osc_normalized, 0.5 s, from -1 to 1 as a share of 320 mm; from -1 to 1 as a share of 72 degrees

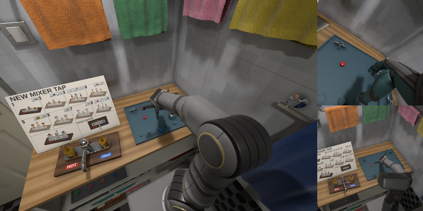R 441 -87 114, 0 1 -100, 88 -48 -1, 61, tips 13 3 105, 20 76 105, 5 76 105. Base. Camera 13 122 623, 65 -32 -69, -45 -90 0

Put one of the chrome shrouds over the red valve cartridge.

[0.017, -0.212, -0.054, -0.005, 0.004, 0.025, -0.50, 0.000, 0.000, 0.000, 0.000, 0.000, 0.000, 0.000, 0.000, 0.000, 0.000, 0.000, 0.000]
